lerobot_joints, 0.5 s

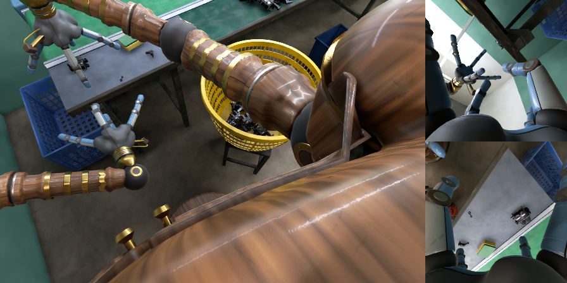R joints 1 69 -52 59 52 -104 50, 832 56 866, 3 6 -100, 99 -10 3, 195, tips 0 -110 179, 145 0 157, 0 109 179, -145 0 157. L joints 31 70 -138 122 -38 -108 116, 635 80 799, 100 0 0, 0 0 -100, 45, tips 0 33 179, 146 0 157, 0 -32 179, -146 0 157. Torso joints 201. Camera 87 -32 1423, 34 -23 -91, -56 -83 0
{"right_j1.pos": 1.4, "right_j2.pos": 69.5, "right_j3.pos": -52.1, "right_j4.pos": 59.3, "right_j5.pos": 52.3, "right_j6.pos": -104.4, "right_j7.pos": 50.1, "right_grip.pos": 100, "right_thumb_x.pos": 0.0, "right_thumb_y.pos": -109.7, "right_thumb_z.pos": 178.9, "right_index_x.pos": 145.5, "right_index_y.pos": 0.0, "right_index_z.pos": 157.5, "right_middle_x.pos": 0.0, "right_middle_y.pos": 109.4, "right_middle_z.pos": 179.0, "right_ring_x.pos": -145.5, "right_ring_y.pos": 0.0, "right_ring_z.pos": 157.5, "left_j1.pos": 31.1, "left_j2.pos": 70.3, "left_j3.pos": -137.9, "left_j4.pos": 121.8, "left_j5.pos": -37.7, "left_j6.pos": -108.4, "left_j7.pos": 115.8, "left_grip.pos": 23, "left_thumb_x.pos": 0.0, "left_thumb_y.pos": 32.6, "left_thumb_z.pos": 178.8, "left_index_x.pos": 146.0, "left_index_y.pos": -0.1, "left_index_z.pos": 157.3, "left_middle_x.pos": 0.0, "left_middle_y.pos": -32.2, "left_middle_z.pos": 178.8, "left_ring_x.pos": -146.1, "left_ring_y.pos": 0.0, "left_ring_z.pos": 157.3, "t1.pos": 201.3}

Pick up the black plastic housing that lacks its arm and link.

{"right_j1.pos": 1.0, "right_j2.pos": 71.8, "right_j3.pos": -51.0, "right_j4.pos": 59.3, "right_j5.pos": 53.3, "right_j6.pos": -106.8, "right_j7.pos": 50.5, "right_grip.pos": 100, "right_thumb_x.pos": 0.0, "right_thumb_y.pos": -109.6, "right_thumb_z.pos": 178.9, "right_index_x.pos": 145.2, "right_index_y.pos": 0.0, "right_index_z.pos": 157.5, "right_middle_x.pos": 0.0, "right_middle_y.pos": 109.4, "right_middle_z.pos": 179.0, "right_ring_x.pos": -145.2, "right_ring_y.pos": 0.0, "right_ring_z.pos": 157.5, "left_j1.pos": 31.1, "left_j2.pos": 70.8, "left_j3.pos": -137.6, "left_j4.pos": 122.6, "left_j5.pos": -37.3, "left_j6.pos": -108.7, "left_j7.pos": 115.5, "left_grip.pos": 23, "left_thumb_x.pos": 0.0, "left_thumb_y.pos": 32.7, "left_thumb_z.pos": 178.7, "left_index_x.pos": 145.6, "left_index_y.pos": -0.1, "left_index_z.pos": 157.9, "left_middle_x.pos": 0.0, "left_middle_y.pos": -32.4, "left_middle_z.pos": 178.6, "left_ring_x.pos": -145.6, "left_ring_y.pos": 0.0, "left_ring_z.pos": 157.9, "t1.pos": 167.1}
